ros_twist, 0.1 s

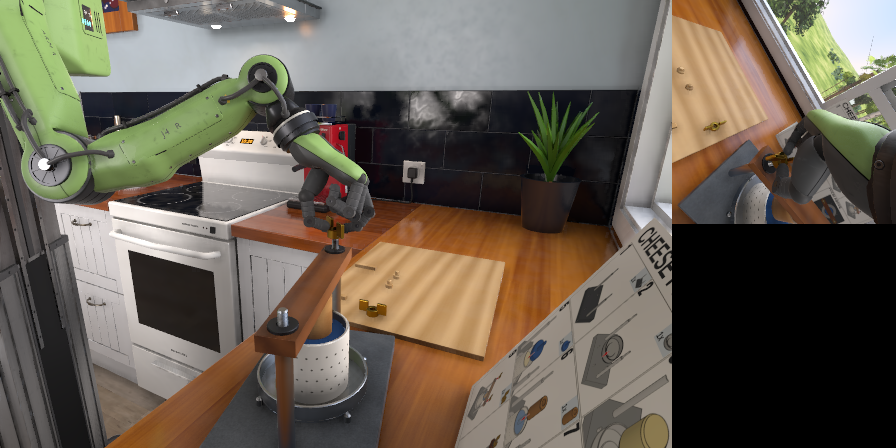R 551 -310 195, -8 -24 -97, 99 -15 -4, 7, tips 17 30 107, 18 60 108, 6 45 63, -11 43 55. Base. Camera 503 -837 373, 9 95 -29, 100 -9 1

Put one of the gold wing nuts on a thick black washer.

twist: {linear: {x: -0.001, y: -0.001, z: -0.016}, angular: {x: 0.00, y: 0.00, z: 0.00}}
gripper: {position: 0.000}
thumb: {thumb_x: 0.000, thumb_y: 0.000, thumb_z: 0.000}
index: {index_x: 0.000, index_y: 0.000, index_z: 0.000}
middle: {middle_x: 0.000, middle_y: 0.000, middle_z: 0.000}
ring: {ring_x: 0.000, ring_y: 0.000, ring_z: 0.000}
cmd_vel: {linear: {x: 0.000, y: 0.000}, angular: {z: 0.00}}
